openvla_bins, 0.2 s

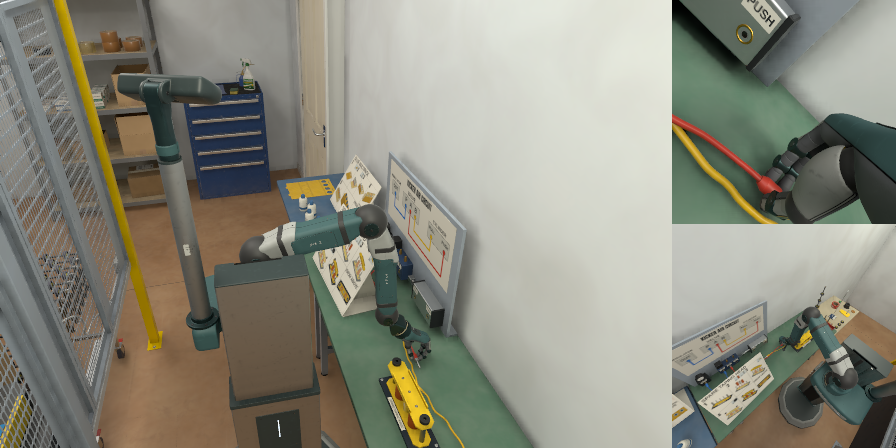R 282 460 1594, 4 89 44, 99 -9 10, 9, tips 15 31 125, 24 55 125, 6 55 125. Base. Camera 1234, 0 -86 -52

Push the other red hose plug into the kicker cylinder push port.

128 125 126 128 128 128 0 128 129 127 128 127 128 128 127 128 128 128 128
